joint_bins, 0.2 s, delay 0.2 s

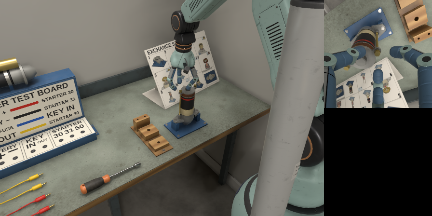R joints 5 24 101 1 48 -37, 497 -41 230, 3 0 -100, 86 51 3, 44, tips 0 -31 146, 26 15 146, -25 15 147. Torso joints 305. Base. Camera -173 501 744, 67 -45 -59, -56 -83 -1

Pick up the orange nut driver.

111 118 153 127 93 155 96 128 128 128 128 128 128 128 128 128 128 128 128 128
